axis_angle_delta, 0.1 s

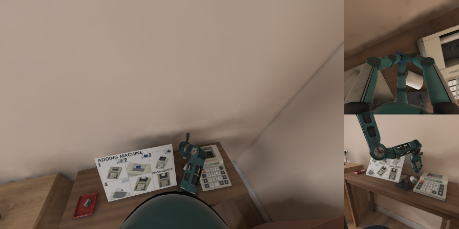R 512 -72 92, 33 -4 -94, -58 -80 -17, 6, tips 0 -12 151, 10 6 152, -10 6 152. Base. Head 3 45. Camera 112 4 858, 71 3 -70, 4 -100 0

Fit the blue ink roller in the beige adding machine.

position: 0.2 -1.0 1.1; rotation: -0.44 -0.26 0.86 14.5; gripper: 0.0; thumb: 0.0 0.9 -0.4; index: -1.2 -0.8 -0.7; middle: 1.2 -0.8 -0.7
base: 0.0 0.0 0.0
